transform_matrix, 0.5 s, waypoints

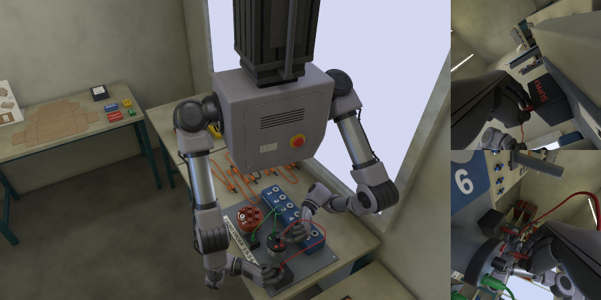R -88 -40 979, 6 94 -33, -100 6 1, 5, tips 15 36 124, 21 58 126, 5 54 125, -12 43 56, -28 40 51. L -168 11 902, 7 -99 -8, 99 8 -11, 8, tips 8 -36 123, 21 -57 124, 5 -60 126, -12 -43 56, -28 -40 51. Base. Camera -693 306 1983, 75 -18 -64, -28 -96 -6
right matrix: -0.028 -0.998 0.056 -0.088 -0.324 0.062 0.944 -0.040 -0.946 0.008 -0.325 0.979; gripper: 0.005; thumb: 0.015 0.036 0.124; index: 0.021 0.058 0.126; middle: 0.005 0.054 0.125; ring: -0.012 0.043 0.056; little: -0.028 0.040 0.051
left matrix: -0.113 0.991 0.070 -0.168 0.073 0.079 -0.994 0.011 -0.991 -0.107 -0.082 0.902; gripper: 0.008; thumb: 0.008 -0.036 0.123; index: 0.021 -0.057 0.124; middle: 0.005 -0.060 0.126; ring: -0.012 -0.043 0.056; little: -0.028 -0.040 0.051
base: 0.000 0.000 0.000

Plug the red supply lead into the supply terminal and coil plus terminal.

right matrix: -0.030 -0.998 0.057 -0.088 -0.324 0.064 0.944 -0.040 -0.946 0.010 -0.325 0.979; gripper: 0.000; thumb: 0.016 0.045 0.121; index: 0.021 0.053 0.124; middle: 0.005 0.051 0.123; little: -0.027 0.040 0.052
left matrix: -0.086 0.994 0.073 -0.169 0.077 0.079 -0.994 0.027 -0.993 -0.080 -0.084 0.912; gripper: 0.020; thumb: 0.014 -0.029 0.124; index: 0.022 -0.064 0.125; middle: 0.005 -0.065 0.125; ring: -0.012 -0.042 0.061; little: -0.027 -0.038 0.056
